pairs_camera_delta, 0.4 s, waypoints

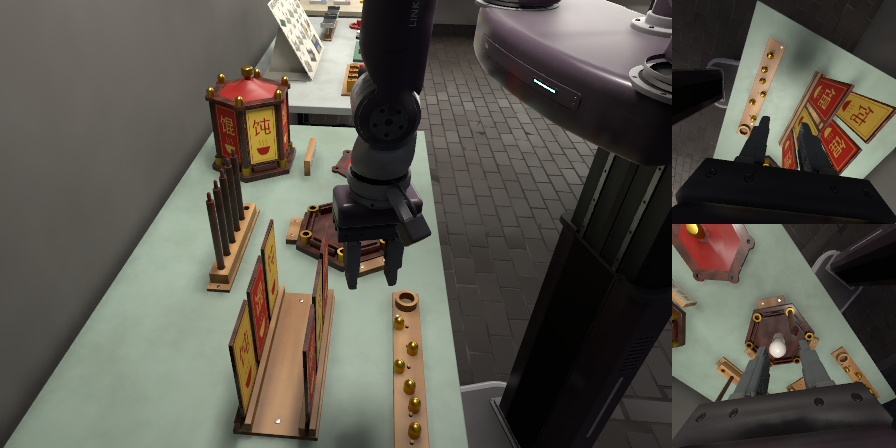R 89 -180 946, -2 81 59, 82 35 -45, 42. L 44 63 617, -2 81 59, -99 8 -14, 40. Base. Camera 646, 1 -81 -59

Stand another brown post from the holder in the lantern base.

R: position x=-164 y=+0 z=-11 rotation rx=-0.1 ry=+0.1 rz=-0.1 | L: position x=-1 y=+0 z=+0 | base forward=+0 left=+0 turn_left=+0.0
